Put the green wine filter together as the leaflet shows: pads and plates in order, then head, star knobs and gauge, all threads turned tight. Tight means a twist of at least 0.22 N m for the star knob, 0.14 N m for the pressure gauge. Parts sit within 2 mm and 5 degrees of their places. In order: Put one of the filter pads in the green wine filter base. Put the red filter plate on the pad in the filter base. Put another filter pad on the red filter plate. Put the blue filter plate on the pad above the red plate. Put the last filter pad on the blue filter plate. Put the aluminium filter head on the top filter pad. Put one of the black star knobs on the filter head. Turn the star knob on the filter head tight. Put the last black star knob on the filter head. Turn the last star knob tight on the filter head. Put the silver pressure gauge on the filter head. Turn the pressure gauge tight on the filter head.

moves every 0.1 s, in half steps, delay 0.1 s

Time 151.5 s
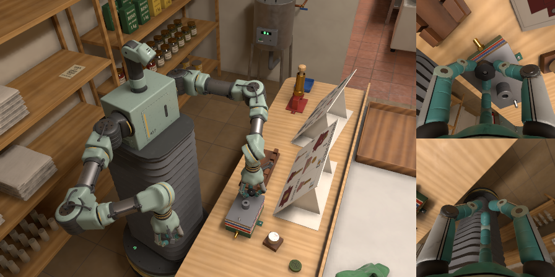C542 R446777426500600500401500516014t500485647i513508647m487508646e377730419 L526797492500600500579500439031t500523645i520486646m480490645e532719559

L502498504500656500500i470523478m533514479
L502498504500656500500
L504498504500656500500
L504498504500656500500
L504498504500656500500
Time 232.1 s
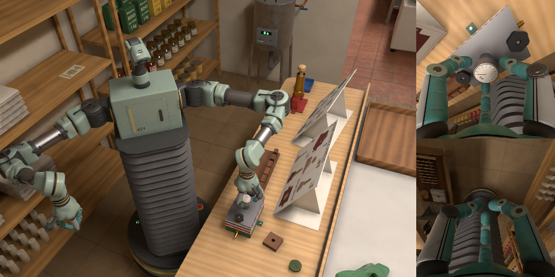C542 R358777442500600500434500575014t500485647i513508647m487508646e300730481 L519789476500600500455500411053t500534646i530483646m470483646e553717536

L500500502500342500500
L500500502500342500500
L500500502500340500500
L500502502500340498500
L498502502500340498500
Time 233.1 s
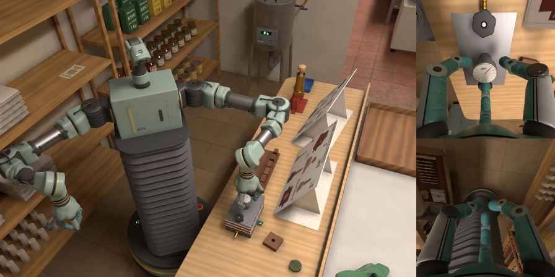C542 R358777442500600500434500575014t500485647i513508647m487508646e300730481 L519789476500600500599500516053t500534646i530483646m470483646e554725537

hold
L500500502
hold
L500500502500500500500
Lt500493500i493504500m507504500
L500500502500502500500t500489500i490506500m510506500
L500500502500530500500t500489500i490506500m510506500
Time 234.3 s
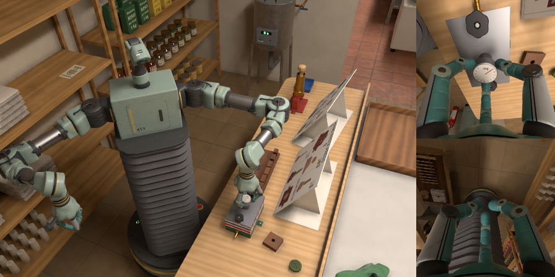C542 R357777442500600500434500575014t500485647i513508647m487508646e300730481 L518789476500600500595500470038t500526646i523486646m476488646e554723537

L500500502500660500500t500485494i480514489m522510489e498472498
L502500504500658500500i479514488m523511488
L502500504500658500500t500485494i479514489
L502500502500658500500m524510488
L502500502500660500500
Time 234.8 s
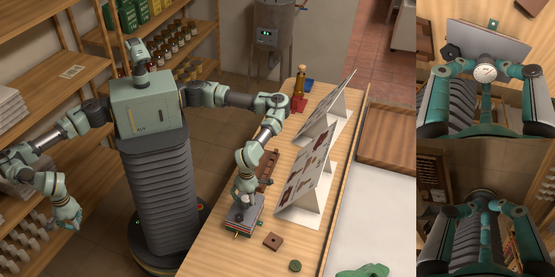C542 R357777442500600500434500575014t500485647i513508647m487508646e300730481 L518790476500600500526500403037t500526645i523486646m476488646e554719536

L502500502500660500500
L502500502500660500500
L502500502500658500500e496472498
L502500502500658500500
L502498502500658500500
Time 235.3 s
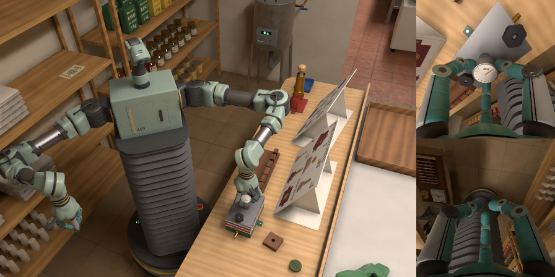C542 R357777442500600500434500575014t500485647i513508647m487508646e300730481 L518790476500600500418500443037t500526645i523486646m476488646e553714535

L502500502500660500500
L502500502500660500500
L502500500498660500500t500484493i479514489m524508488
L502500500500660500500
L502500500500660500500
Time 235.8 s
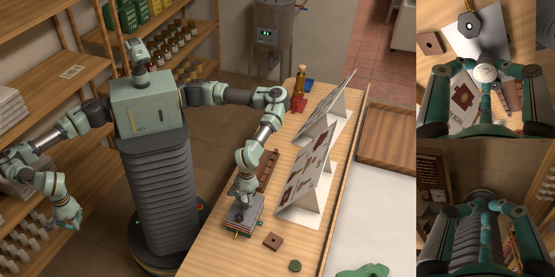C542 R357777442500600500434500575014t500485647i513508647m487508646e300730481 L518790477500600500407500538037t500526645i524487646m477488646e552711535

L502498500500660500500
L502498500500632500500
L502498500498586500500
Li481518489m525504489
L500498500i483522488m526500489
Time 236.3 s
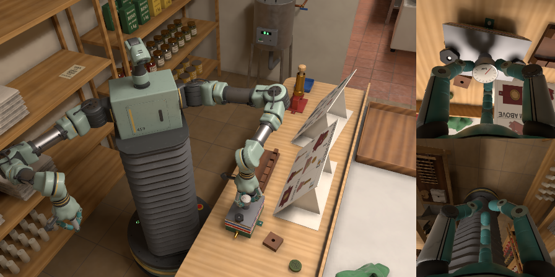C542 R357777442500600500434500575014t500485647i513508647m487508646e300730481 L519790477500600501480499598037t500526645i521482646m476493645e551708534

Li484524488m526498489
Li485525488m527497489
Lt500488495i485517491m520501492
Lt500496498i496506498m507500498
Lt500501500i501500500m499500500
Lt500502500i502499500m498498500
Lt500502500i503498500m498497500
Lt500503500i504498500m497497500
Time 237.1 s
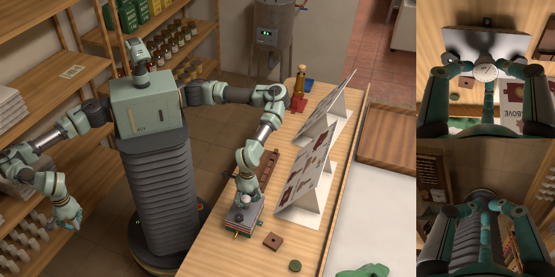C542 R358777442500600500434500575014t500485647i513508647m487508646e300730481 L519790476500600500485500599041t500529646i522480646m474494645e551708535

Lt500513501i512497501m490490501
Lt500516501i514497501m488488501
Lt500512501i512498501m490489501
Lt500505500i507499500m495493500
Lm498496500
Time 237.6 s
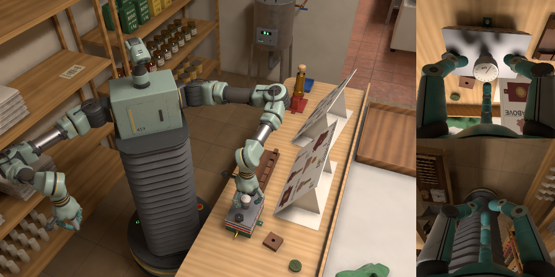C542 R358777442500600500434500575014t500485647i513508647m487508646e300730481 L519789476500600500486500599070t500544647i536477647m463481646e551708535

Li502500500
L500500502
L500486502
L500470504
L496446504
L489430507e493456509
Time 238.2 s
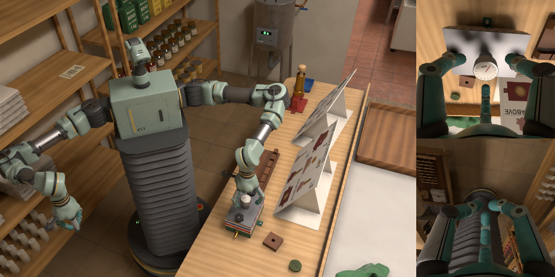C542 R358777442500600500434500575014t500485647i513508647m487508646e300730481 L519788476500600500486500599074t500545647i539477647m461478646e551707535

L472414513
L453406523
L432400533
L421400540
L423410540
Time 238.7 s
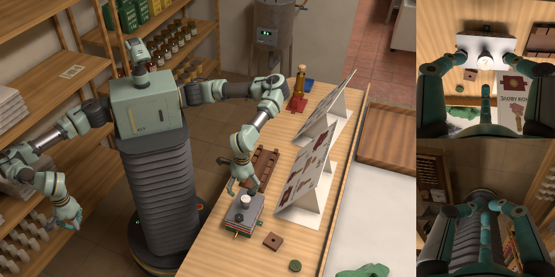C542 R358777442500600500434500575014t500485647i513508647m487508646e300730481 L512771479500600499486501599074t500545647i539477647m461478646e550698537

L436426533
L457454522
L479478512502500500500
hold
hold
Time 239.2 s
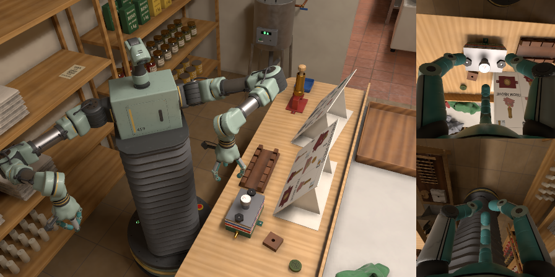C542 R357777442500600500434500575014t500485647i513508647m487508646e300730481 L501757485500600499486501599074t500545647i539477647m461478646e547690538

hold
hold
hold
hold
hold
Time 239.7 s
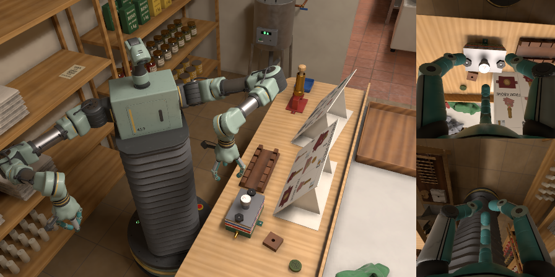C542 R358777442500600500434500575014t500485647i513508647m487508646e300730481 L500757485500600500486500599074t500545647i539477647m461478646e546689537

hold
hold
hold
hold
hold
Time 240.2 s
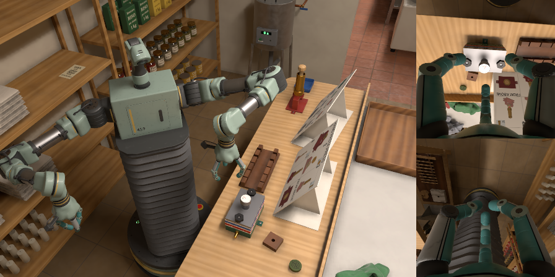C542 R358777442500600500434500575014t500485647i513508647m487508646e300730481 L501757485500600500486500599074t500545647i539477647m461478646e546690537

done
